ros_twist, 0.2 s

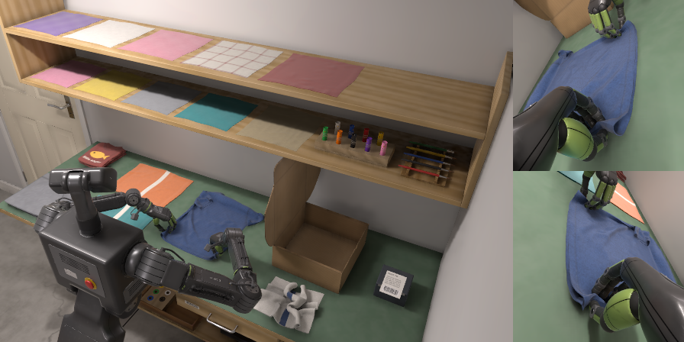R 467 -157 13, 3 5 -100, 50 86 6, 10, tips 16 40 121, 21 63 124, 4 67 124, -13 66 121, -28 68 109. L 480 124 15, 4 -8 -100, -49 87 -9, 8, tips 17 -41 120, 21 -62 124, 4 -66 124, -13 -65 122, -28 -67 109. Base. Camera -626 -908 1384, 72 37 -58, 46 -89 0

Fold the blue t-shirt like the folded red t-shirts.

right_twist: {linear: {x: 0.005, y: 0.009, z: 0.001}, angular: {x: 0.02, y: -0.02, z: 0.00}}
right_gripper: {position: 0.003}
right_thumb: {thumb_x: 0.000, thumb_y: 0.014, thumb_z: -0.004}
right_index: {index_x: 0.000, index_y: -0.012, index_z: -0.001}
right_middle: {middle_x: 0.000, middle_y: -0.017, middle_z: 0.000}
right_ring: {ring_x: 0.000, ring_y: -0.014, ring_z: 0.000}
right_little: {little_x: 0.000, little_y: -0.009, little_z: 0.000}
left_twist: {linear: {x: 0.005, y: -0.007, z: -0.002}, angular: {x: -0.06, y: -0.01, z: 0.00}}
left_gripper: {position: 0.002}
left_thumb: {thumb_x: 0.000, thumb_y: -0.007, thumb_z: -0.002}
left_index: {index_x: 0.000, index_y: 0.007, index_z: -0.002}
left_middle: {middle_x: 0.000, middle_y: 0.006, middle_z: -0.002}
left_ring: {ring_x: 0.000, ring_y: 0.011, ring_z: 0.000}
left_little: {little_x: 0.000, little_y: 0.011, little_z: 0.000}
cmd_vel: {linear: {x: 0.000, y: 0.000}, angular: {z: 0.00}}
